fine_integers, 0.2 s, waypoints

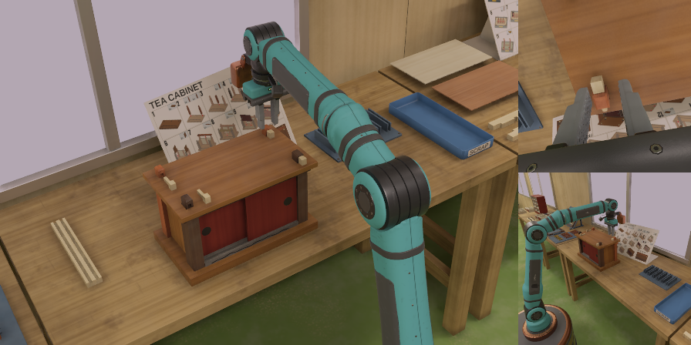R 753 32 1074, 0 1 -100, -16 99 1, 30. Base. Camera -668 596 2042, 75 -28 -59, -38 -92 -5
75268,3232,107366,2547,-31299,-114,2996,0,0,0

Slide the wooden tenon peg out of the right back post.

75645,2189,106890,2557,-31300,-17,2996,-12,10,-3
